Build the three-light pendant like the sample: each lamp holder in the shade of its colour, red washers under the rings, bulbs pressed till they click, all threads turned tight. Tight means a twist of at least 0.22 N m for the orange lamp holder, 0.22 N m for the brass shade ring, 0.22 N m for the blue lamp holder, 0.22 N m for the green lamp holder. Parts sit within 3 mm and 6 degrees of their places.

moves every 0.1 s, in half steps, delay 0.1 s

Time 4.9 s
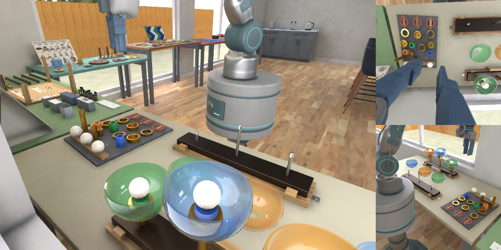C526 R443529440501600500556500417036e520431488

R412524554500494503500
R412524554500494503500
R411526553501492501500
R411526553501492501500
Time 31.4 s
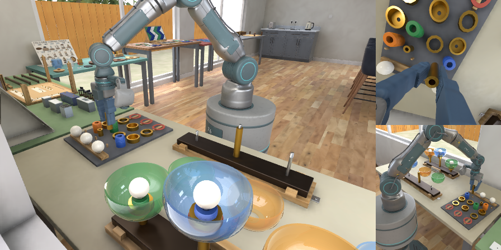C526 R427597448500600500582500443020e499480484

R602472460
R602474460
R600474460
R600474460
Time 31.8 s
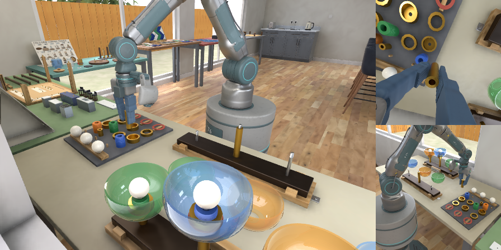C526 R449591440500600500582501442020e514471483

R602474460
R602474460
R601476458
R600476460
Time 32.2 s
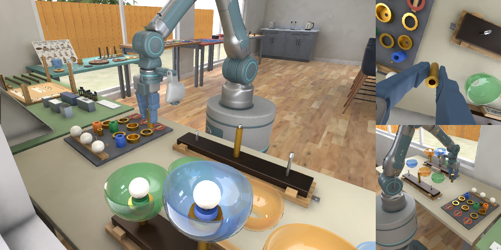C526 R471586431499600500582501443020e527464483

R600476460
R602476460
R602476460
R601476461
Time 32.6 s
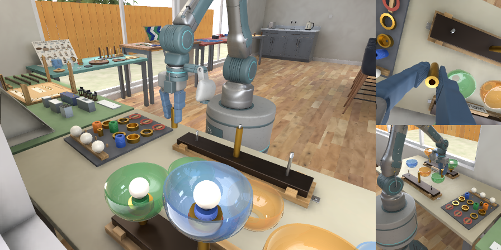C526 R493581422499600501582501443020e539461484

R600478460
R601478458
R602478460
R602476460
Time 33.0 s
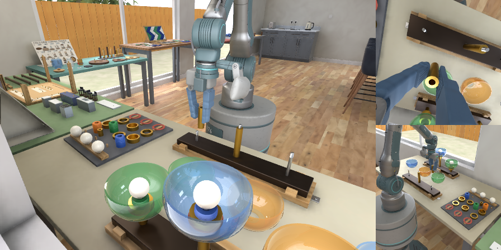C526 R515577413499600501582501442020e547459485

R601476458
R601476458
R602478460
R602478460
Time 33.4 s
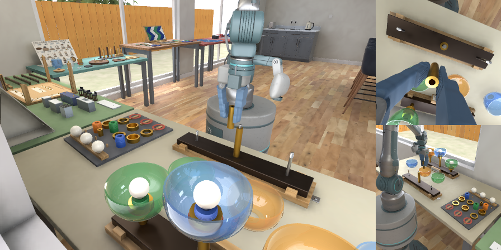C526 R537573404499600501582501442020e554459484

R602480460
R601480458
R600482460
R597484463
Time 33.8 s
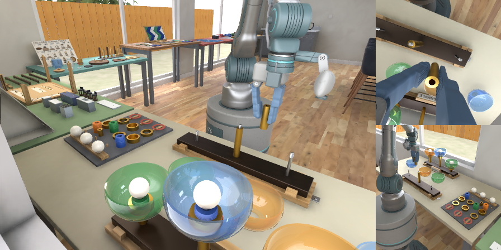C526 R559569396499600501582501442020e560460480

R580490469
R555498478
R528508488
R508516497
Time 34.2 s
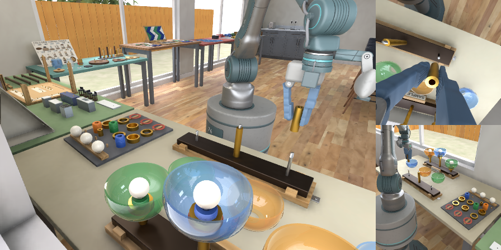C526 R576567389499600501582501443020e565462474

R501512501499500499500
R500506503
hold
R501500501
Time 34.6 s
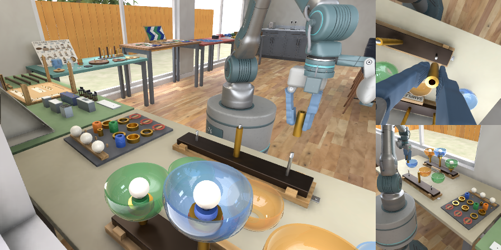C526 R576570388500600500582500443020e565463473

hold
hold
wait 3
R500498506
hold
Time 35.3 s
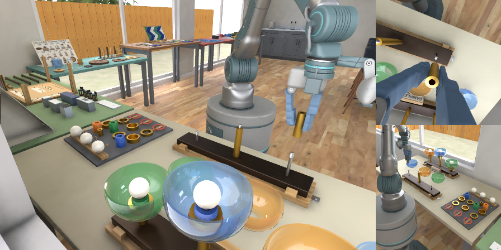C526 R577571388500600500582500443020e565463473

R500496506
hold
hold
hold
R501508501
